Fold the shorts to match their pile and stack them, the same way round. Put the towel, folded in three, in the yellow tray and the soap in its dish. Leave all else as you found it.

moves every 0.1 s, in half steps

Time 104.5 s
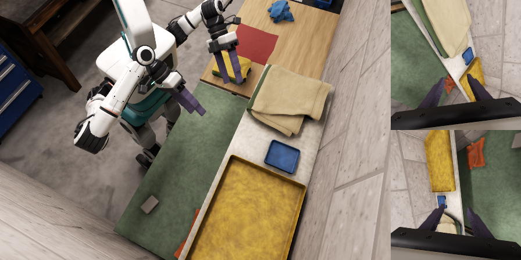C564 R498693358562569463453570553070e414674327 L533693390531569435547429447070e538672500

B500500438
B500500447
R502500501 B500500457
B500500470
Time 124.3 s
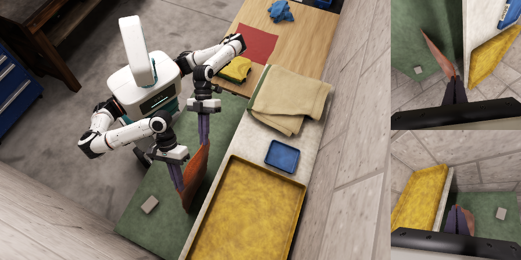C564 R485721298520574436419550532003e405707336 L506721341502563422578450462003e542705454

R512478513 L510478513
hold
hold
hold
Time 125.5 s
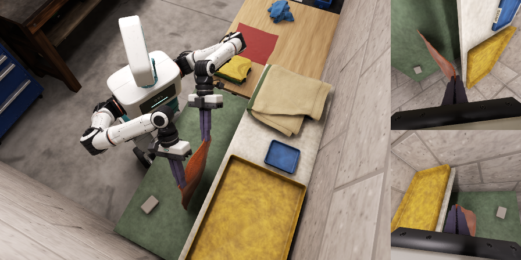C564 R486719299520574436419550532003e407706338 L508718343502562422578450462003e542705455

hold
hold
hold
hold
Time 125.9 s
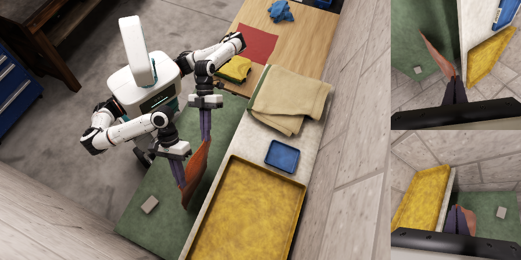C564 R486719299520574436419550532003e407706338 L508718343502562422578450462003e542705455

hold
hold
hold
hold
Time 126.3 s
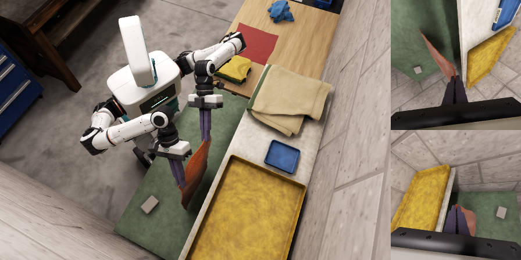C564 R486719299520574436419550532003e407706338 L508718343502562422578450462003e542705455

hold
hold
hold
hold
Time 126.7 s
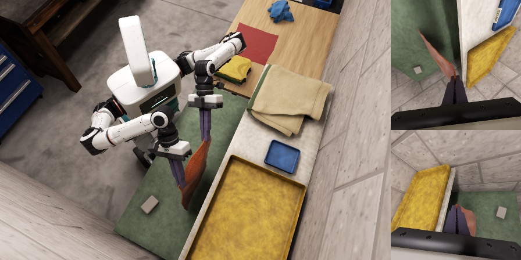C564 R486719299520574436419550532003e407706338 L508718343502562422578450462003e542705455

hold
hold
hold
hold
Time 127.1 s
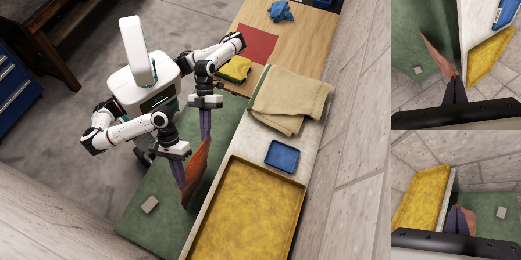C564 R486719299520574436419550532003e407706338 L508718343502562422578450462003e542705455

hold
hold
hold
hold
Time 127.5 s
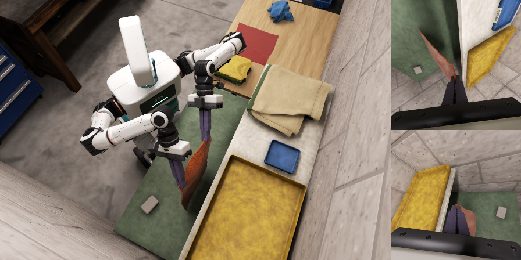C564 R486719299520574436419550532003e407706338 L508718343502562422578450462003e542705455

hold
hold
R514500503 L516500504
R527500507 L529500508
R536500508 L535500510
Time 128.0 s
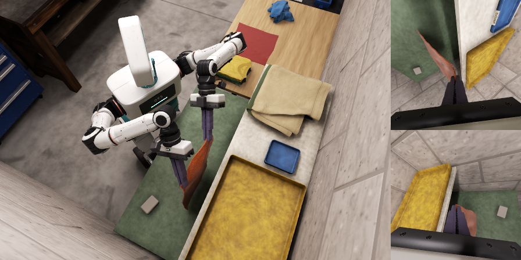C564 R489719300520574436419550532003e410705339 L511718344502562422578450462003e543706456

R536498508 L535500510
R534498507498498499500 L533500509
R529500508 L529502508
R510508508 L511508509
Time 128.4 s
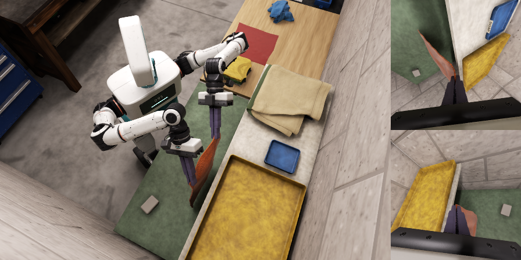C564 R496719302521574436419550531003e416705342 L518718346502562422578450462003e546709459

R490516509 L492516510
R479520509 L479520509e500496511
R479522509 L479522509
R481522510 L481522510
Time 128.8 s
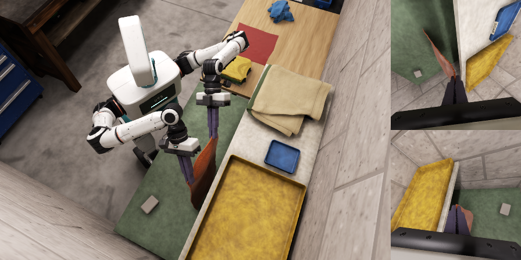C564 R493723304521574436419550531003e412706339 L515722348502562422578450462003e547709461

R481522510 L481522510
R481520510e475500492 L481520510
R479520509e471492497 L478520511
R481520510e474496496 L480520511
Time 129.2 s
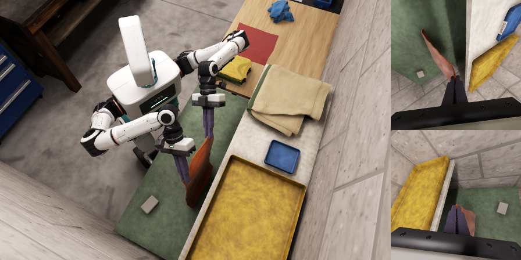C564 R489727306521574436419550531003e406706337 L510727350502562422578450462003e547709463

R481522510e477502493 L481522510
R481522510 L482522508
R481520510 L481522510
R481520510 L481520510
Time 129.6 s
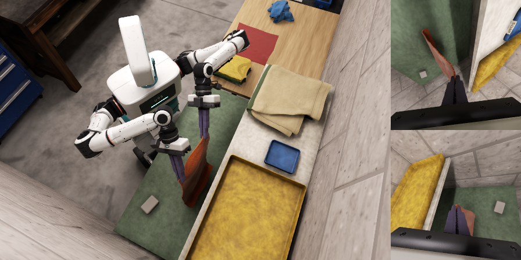C564 R484732308521574436419550531003e401707335 L506732352502562422578450462003e547710464

R481522510 L481520510
R479522509 L481522510
R481522510 L481522510
R481520510 L481522510
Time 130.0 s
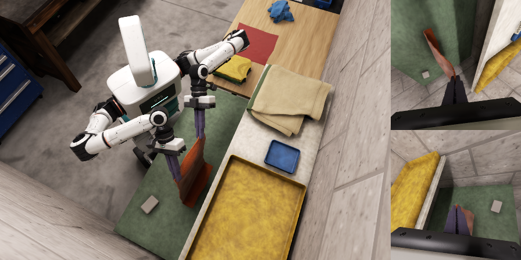C564 R480737310521574436419550531003e397709333 L502737354502562422578450462003e547710464

R481520510 L481522510
R479520509 L481520510
R481522510 L479520509
R481522510 L479522509
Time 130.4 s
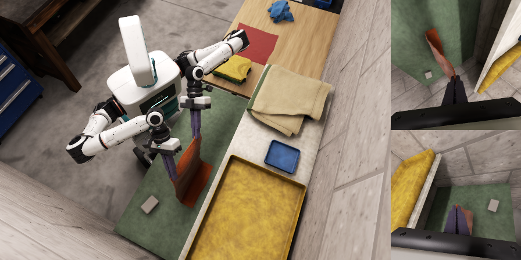C564 R476742312521574436419550531003e393711331 L498741356502562422578450462003e547709463

R482520508 L483520510
R490512504 L489512506
R497504503 Le497494503
hold
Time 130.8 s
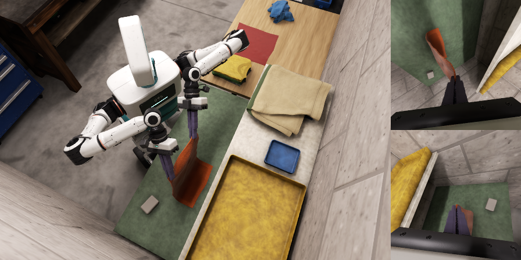C564 R473745313521574436419550531003e391712330 L495744357502562422578450462003e547709463

hold
hold
hold
hold
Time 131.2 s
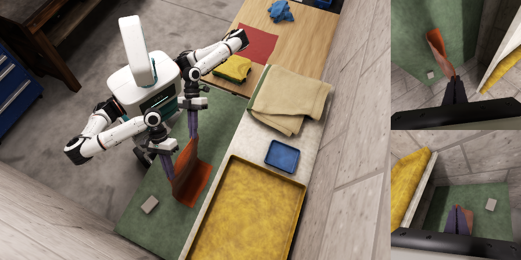C564 R473745313521574436419550531003e391712330 L495744357502562422578450462003e546708463

hold
hold
hold
hold
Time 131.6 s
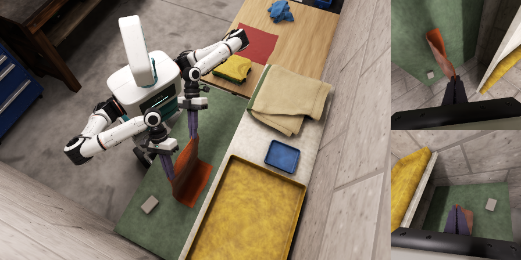C564 R473745313521574436419550531003e391712330 L495744357502562422578450462003e546708463

hold
hold
hold
hold
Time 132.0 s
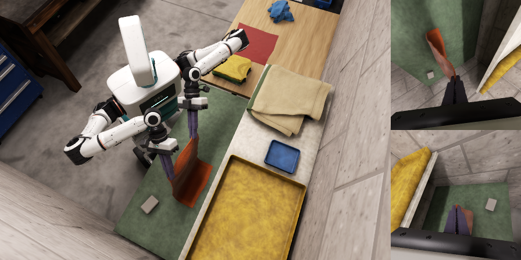C564 R473745313521574436419550531003e391712330 L495744357502562422578450462003e547708463

hold
hold
hold
hold
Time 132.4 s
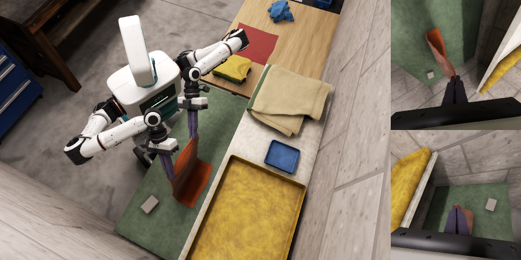C564 R473745313521574436419550531003e391712330 L495744357502562422578450462003e547708463

hold
hold
hold
R492508503 L491510505
